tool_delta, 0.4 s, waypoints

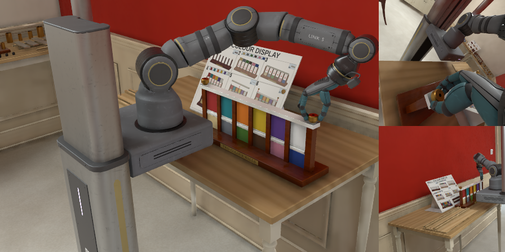R 313 490 1123, 1 100 0, -92 1 40, 22, tips 14 23 104, 20 59 106, 5 57 106. Base. Camera 1461, -2 41 91, 100 5 0

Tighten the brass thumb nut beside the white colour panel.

R503501500499500412510t500494500i500505500m500507499 B500500500
